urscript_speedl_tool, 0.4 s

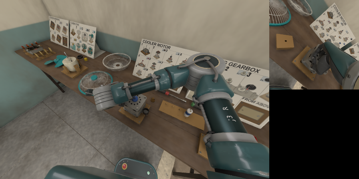R -54 449 289, 12 99 2, 33 -6 94, 1, tips 16 35 106, 18 57 109, 6 45 62, -10 43 56, -22 42 51. Base. Camera 563, 0 76 65, 100 0 0

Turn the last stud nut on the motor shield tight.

speedl(in_tool([0.001, 0.001, -0.001, -0.01, 0.00, -2.04]), a=5)
rq_move(228)
set_thumb([0.003, -0.015, 0.001])
set_index([-0.002, 0.019, -0.005])
set_middle([0.000, -0.004, 0.015])
set_ring([0.000, -0.002, 0.010])
set_little([0.000, -0.003, 0.008])
set_base([0.000, 0.000, 0.000])
